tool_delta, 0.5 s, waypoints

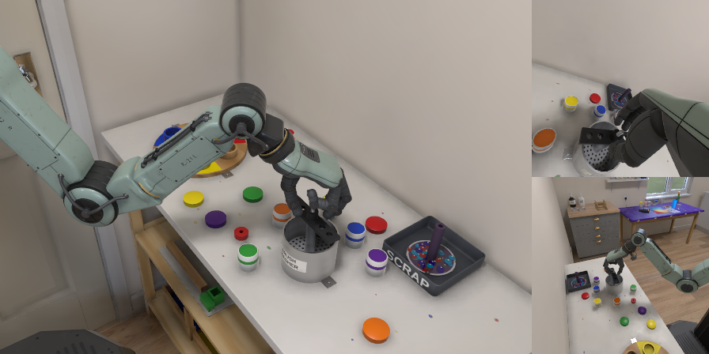R 99 646 738, 3 100 1, 100 -3 7, 35, tips 19 29 148, 30 83 150, 8 84 150, -14 48 78. Base. Camera 796, 1 61 79, 100 -2 0

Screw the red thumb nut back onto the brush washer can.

R526459463501500492508t501496500i500505500m500503500r500500500 B500500500
